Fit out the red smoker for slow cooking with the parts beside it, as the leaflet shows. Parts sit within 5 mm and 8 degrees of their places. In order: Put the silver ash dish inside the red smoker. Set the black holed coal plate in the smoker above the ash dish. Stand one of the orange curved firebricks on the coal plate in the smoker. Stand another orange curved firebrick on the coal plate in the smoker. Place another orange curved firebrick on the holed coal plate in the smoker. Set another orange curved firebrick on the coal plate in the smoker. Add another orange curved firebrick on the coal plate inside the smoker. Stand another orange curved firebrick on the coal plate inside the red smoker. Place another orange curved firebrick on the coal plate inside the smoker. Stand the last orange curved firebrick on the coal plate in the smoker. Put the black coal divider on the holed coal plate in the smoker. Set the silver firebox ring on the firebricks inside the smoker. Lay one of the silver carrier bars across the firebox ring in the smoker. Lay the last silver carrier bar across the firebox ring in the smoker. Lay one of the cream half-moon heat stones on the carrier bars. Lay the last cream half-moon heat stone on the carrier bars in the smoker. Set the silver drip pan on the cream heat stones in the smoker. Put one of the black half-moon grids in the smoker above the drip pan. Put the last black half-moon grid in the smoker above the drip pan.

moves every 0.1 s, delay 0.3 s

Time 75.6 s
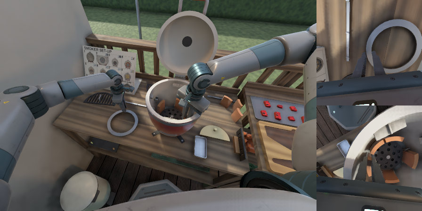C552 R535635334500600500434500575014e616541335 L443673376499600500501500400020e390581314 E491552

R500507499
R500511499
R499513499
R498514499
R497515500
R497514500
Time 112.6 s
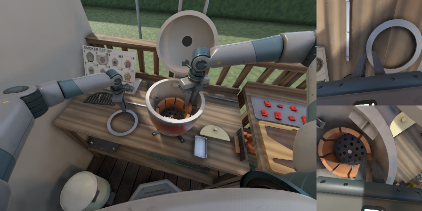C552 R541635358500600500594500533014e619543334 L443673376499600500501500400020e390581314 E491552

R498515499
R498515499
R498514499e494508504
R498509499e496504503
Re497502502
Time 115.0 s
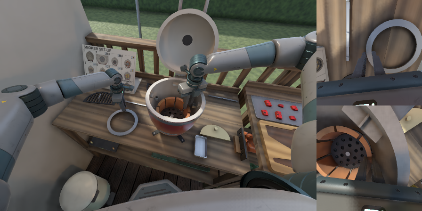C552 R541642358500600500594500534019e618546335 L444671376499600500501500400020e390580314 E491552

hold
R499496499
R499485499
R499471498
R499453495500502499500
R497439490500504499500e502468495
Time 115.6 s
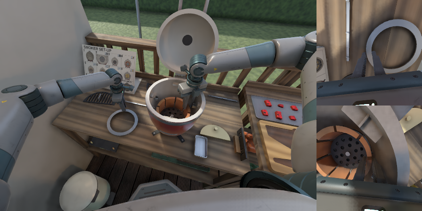C552 R541642358500600500594500534020e618546335 L443671376499600500501500400020e390580314 E491552

R495429481499507499500e500462494
R496426474498509499500e502459491
R505433469497510499500
R518446468496510499500
R540465468495511499500
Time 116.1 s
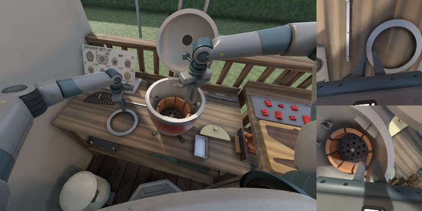C552 R540622356500600500595500530020e619536333 L443671376499600500501500400020e390580314 E491552

R559482470494512499500
R573499473494513499500
R577512476494514499500e556525444
R577524477494514499500e552530441
R573533477494514499500e547534440
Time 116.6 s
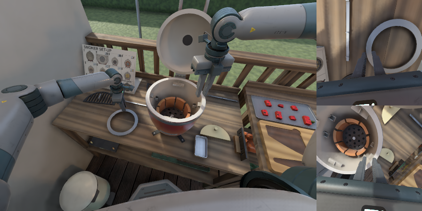C552 R551602343501600495599500515020e631527321 L444671376500600500501500400020e390580315 E491552

R568542477494514500500e539536442
R562550476494513500500e532534445
R557557476495512500500e525530449
R551562475496511499500e519526455
R546564476497510499500e514521461
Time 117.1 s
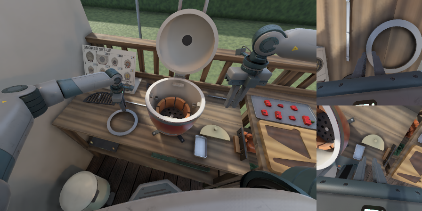C552 R579610335499599487600500497020e653540296 L443671377499600500501500400020e390580315 E491552

R542564477498509500500
R537559480499506500500
R531551483
R525540487
R519531489
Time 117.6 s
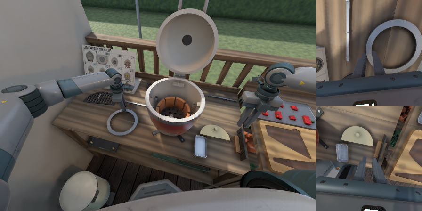C552 R604638324495598480598500478020e662551276 L443671377499600500501500400020e389580315 E491552

R514523492
R510517494
R506510496
hold
hold
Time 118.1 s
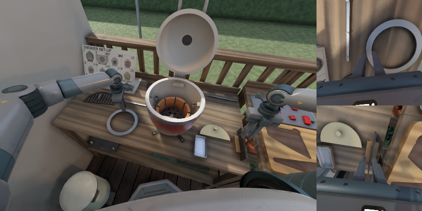C552 R615656319495598480597500476020e663554269 L443671377499600500501500400020e389580315 E491552

hold
R498505497500501500506
R497511496
R497516495
R498517495
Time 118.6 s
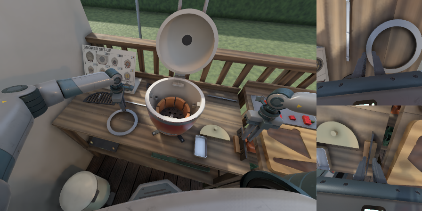C552 R617659318495598480597500476020e663554269 L443671377499600500501500400020e389580315 E491552

R498515495
R499513496
R499507498
R499503498
hold
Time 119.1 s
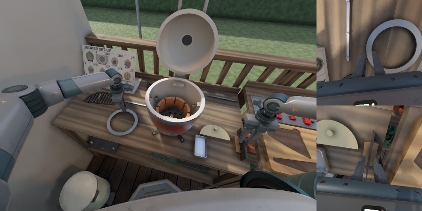C552 R616666316495598480597500475026e663555272 L443671377499600500501500400020e389580315 E491552

hold
hold
R499499499500500500474
hold
hold
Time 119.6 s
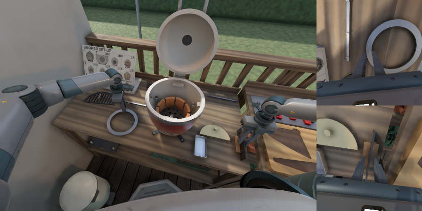C552 R616668316495598480597500475026e662555273 L443671377499600500501500400020e389580315 E491552

hold
R500497499
R500486499
R499472500500499500500
R494453504500496500500
R489440509500492500500
R480431518500486499500
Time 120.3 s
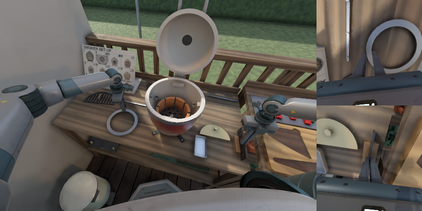C552 R616666316495598480597500475005e663555272 L443671377499600500501500400020e389580315 E491552

R474427525500482499500
R469427530500479500500
R466428532500476500500
R463430533500474500500
R460432532500473500500
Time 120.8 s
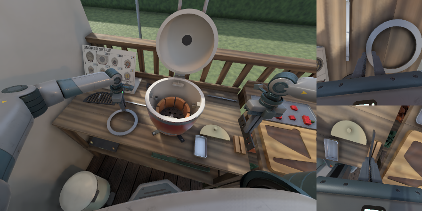C552 R609640323499598480600500492005e663553271 L443671377499600500501500400020e389580315 E491552

R455434530500472500500e470470560
R450438527500471500500
R444443524500470500500
R438449520500469500500
R431456515500469500500
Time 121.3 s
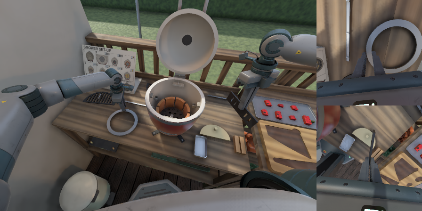C552 R593611336506598480595500530005e655545292 L443671377499600500501500400020e389580315 E491552

R426463510500470500500
R422470506500471500500e436470555
R419476504500472500500e431473552
R418482504500473501500e426477548
R418491506500474501500e425486544
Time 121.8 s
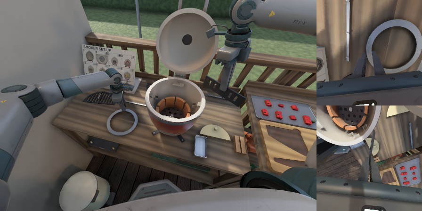C552 R565591344515598485572500569005e635530317 L443671376499600500501500400020e389580314 E491552

R427506508500477501500e431496537
R439524510500481501500
R457547510500483500500
R472563508501485501500
R485569504501490501500
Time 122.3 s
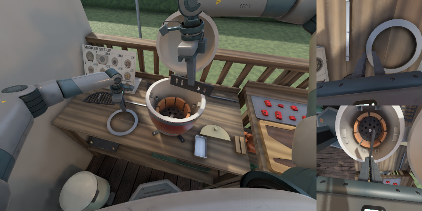C552 R532588347520598491541500591005e605521337 L444671376499600500501500400020e390580314 E491552

R493564502501495501500
R498552500e496530506
R500541499
R501530499
R500522499
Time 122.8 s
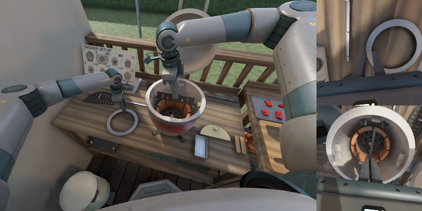C552 R522614350520598495525500597005e592535346 L444671376499600500501500400020e390580314 E491552

R501512499
R500505499
hold
hold
hold
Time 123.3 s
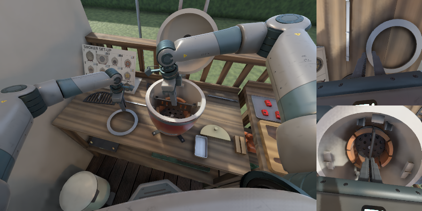C552 R522625350520598495525500597005e591542347 L444671376499600500501500400020e390580314 E491552

hold
hold
R501498499
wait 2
R501499499 L500500499500500500520
L500502499
R501500499 L500505499
R500501499 L500506499500501499500
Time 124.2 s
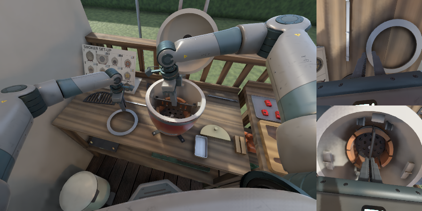C552 R522625350520598495525500597005e591543347 L444671376499600500501500400020e390580314 E491552

R500501499499500500500 L499506499
R500501499 L499506499
R500502499 L499506499
R500504499 L500506499
R501505499 L500505499
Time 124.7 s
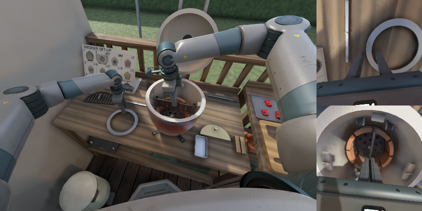C552 R522626350520598495525500597005e591543347 L443674376500600500500500400040e390581314 E491552

R500505499 L500505499
R500505499 L500504499
R500505499
R500505499
R500505498
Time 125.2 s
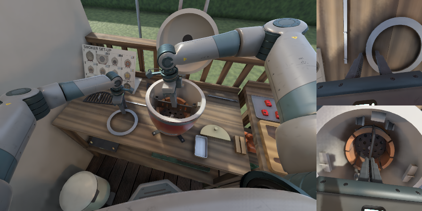C552 R522629350520598494525501597005e591545347 L443676376500600500500500400040e391583314 E491552

R500506498
R500506499
R500506499
R500505499
R500505499
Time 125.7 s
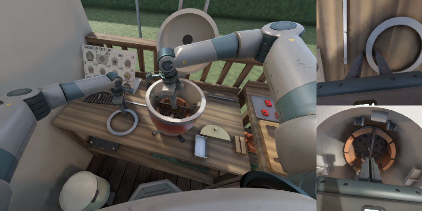C552 R522632350520598494525501597005e591547347 L443677376500600500500500400040e391583314 E491552

R500505499
R500505499
R500506499
R500506499
R500506499
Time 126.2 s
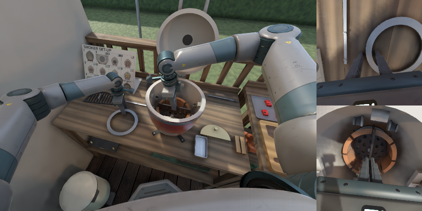C552 R522635350520598494525500597005e591549347 L443677376500600500500500400040e391583314 E491552

R500505499
R500505499
R500505499
R500505499
R500505499
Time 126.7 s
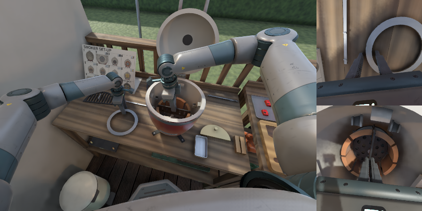C552 R522638350520598494525501597005e591551347 L443677376500600500500500400040e391583314 E491552

R500506498
R499506498
R499506499
hold
R500501499
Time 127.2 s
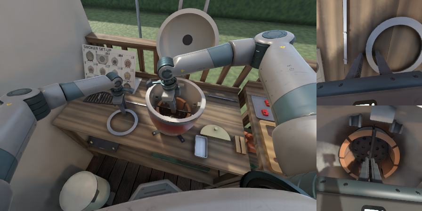C552 R522641350520598494525501597005e590553347 L443677376500600500500500400040e391583314 E491552

hold
R500498499
hold
hold
hold
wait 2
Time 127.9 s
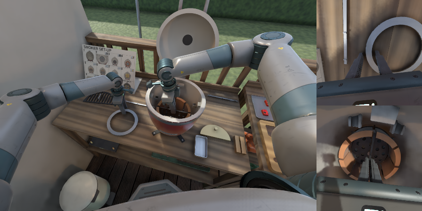C552 R522642350520598494525501597005e590554347 L443677376500600500500500400040e391583314 E491552

R500498499500500500511 L500499499500500500460
R500499499
hold
hold
hold
R500492499 L500491499
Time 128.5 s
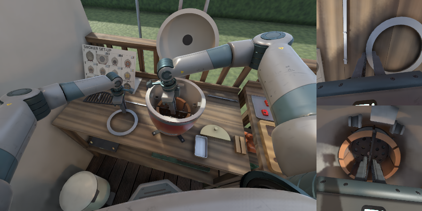C552 R522642350520598494525501597016e590554347 L443677377500600500500500400019e391583314 E491552

R500479499 L500478499
R504460499 L500459499
R510444499501500501500 L501441498
R523435500501500502500 L501426498e490461505
R539433500501500503500 L503417498e492456506
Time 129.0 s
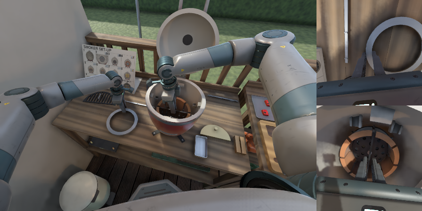C552 R522639350520598494525501597016e590552347 L443673376500600501500501400019e390582313 E491552

R554439501501501503500 L505412498499499500500e495455506
R567447502501501504500 L507411497499497500500e498454506
R574460505501501504500 L510411496499494500500e503454507
R580474509501501504500 L514412495499491500500e506454507
R580491515501501504500 L524417493499488500500e516457511
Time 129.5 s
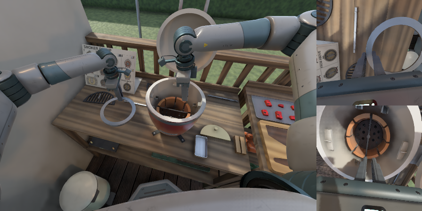C552 R536613351516599496525500597016e606538341 L444642376501600501501501400019e385567315 E491552

R580507521501502504500 L537425490499486500500e525459514
R577521526501502504500 L554439489499485500500
R573533529502502504500 L568454489500484500500
R567542532502501504500e527522469 L578471489500484500500
R563548533502501504500e518520478 L584484490499484500500
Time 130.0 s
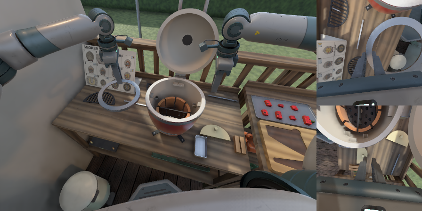C552 R569606357509600497527500596016e635538320 L454607374501600500517500401019e387547318 E491552

R559551536502500503500e510517487 L585495491499485500500
R556554537502500503500 L585503492499486499500
R552555541503500502500 L577514493500488499500
R547556544 L564525495500490499500
R540557549502500500500 L543539497e539522506
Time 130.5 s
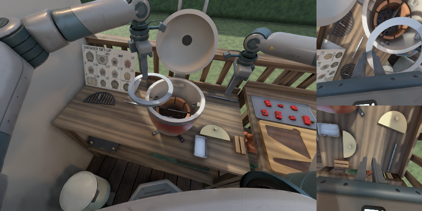C552 R597625372502600498529501596016e647547306 L488598371499600500540500408019e411539328 E491552

R531559553 L522549498500497499500e522529504
R522557552 L506550499e507530502
R514553546 L499544499
R508546535 L498534499
R504539525 L499525498
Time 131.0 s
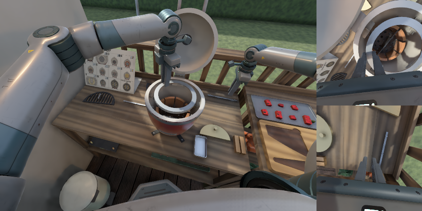C552 R616650391499600499529501596016e642556312 L509612369499600501550501413019e432545332 E491552

R501531516 L500516498
R498525509
R498516504
R498508501
L499498498499500499500
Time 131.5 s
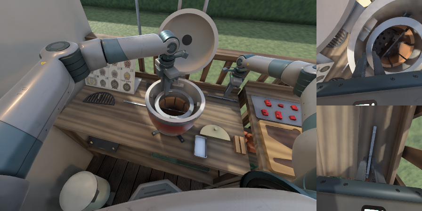C552 R620667404500600499529501596016e628567324 L509625369500600501550501413019e432554332 E491552

hold
hold
hold
hold
hold
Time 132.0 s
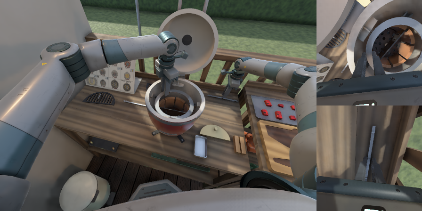C552 R620672405500600500529500596016e626570326 L510626369500600500550500413019e432555332 E491552

R498497499 L498498498
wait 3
R499499498500500500514
R499506498 L499499499500500502500
R498514497 L499500499500500504500
R498518498 L499502499501500505500
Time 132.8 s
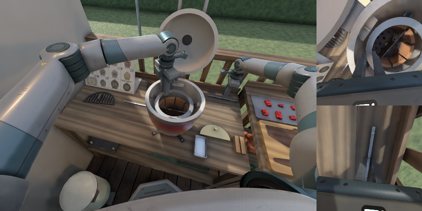C552 R620672405500600500529500596016e626570326 L509626369500600500550500413019e432555332 E491552

R499517498 L499503498501500505500
R500511498 L500504498
L500505497
L500506498499500499500
L500509498498500497500
